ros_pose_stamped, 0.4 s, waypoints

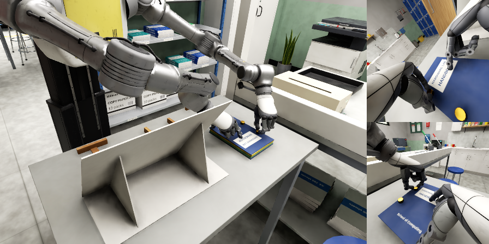R 566 208 38, -1 53 -85, 100 -3 -3, 71, tips 9 -9 133, 16 109 135, 7 47 81, -11 43 72. L 672 290 34, 3 -2 -100, -68 74 -3, 3, tips 17 -36 122, 19 -63 123, 7 -47 76, -11 -44 68. Base. Camera 832 -529 565, -46 70 -55, 82 57 4
right_pose: {position: {x: 0.5664, y: 0.2082, z: 0.0381}, orientation: {x: -0.692, y: -0.667, z: -0.188, w: 0.203}}
right_gripper: {position: 0.0709}
right_thumb: {thumb_x: 0.0090, thumb_y: -0.0089, thumb_z: 0.1327}
right_index: {index_x: 0.0164, index_y: 0.1092, index_z: 0.1348}
right_middle: {middle_x: 0.0065, middle_y: 0.0472, middle_z: 0.0806}
right_ring: {ring_x: -0.0109, ring_y: 0.0434, ring_z: 0.0715}
left_pose: {position: {x: 0.6722, y: 0.2896, z: 0.0337}, orientation: {x: -0.363, y: 0.932, z: -0.013, w: 0.010}}
left_gripper: {position: 0.0028}
left_thumb: {thumb_x: 0.0173, thumb_y: -0.0358, thumb_z: 0.1216}
left_index: {index_x: 0.0189, index_y: -0.0626, index_z: 0.1229}
left_middle: {middle_x: 0.0071, middle_y: -0.0470, middle_z: 0.0764}
left_ring: {ring_x: -0.0109, ring_y: -0.0442, ring_z: 0.0681}
base: {forward: 0.0000, left: 0.0000, turn_left: 0.000}

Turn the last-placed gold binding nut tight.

right_pose: {position: {x: 0.5641, y: 0.2074, z: 0.0260}, orientation: {x: -0.690, y: -0.670, z: -0.185, w: 0.202}}
right_gripper: {position: 0.0558}
right_thumb: {thumb_x: 0.0094, thumb_y: -0.0060, thumb_z: 0.1337}
right_index: {index_x: 0.0143, index_y: 0.0972, index_z: 0.1368}
right_middle: {middle_x: 0.0063, middle_y: 0.0469, middle_z: 0.0811}
right_ring: {ring_x: -0.0103, ring_y: 0.0431, ring_z: 0.0713}
left_pose: {position: {x: 0.6737, y: 0.2894, z: 0.0303}, orientation: {x: -0.316, y: 0.949, z: -0.017, w: 0.004}}
left_gripper: {position: 0.0043}
left_thumb: {thumb_x: 0.0173, thumb_y: -0.0347, thumb_z: 0.1216}
left_index: {index_x: 0.0189, index_y: -0.0636, index_z: 0.1228}
left_middle: {middle_x: 0.0071, middle_y: -0.0470, middle_z: 0.0763}
left_ring: {ring_x: -0.0109, ring_y: -0.0441, ring_z: 0.0686}
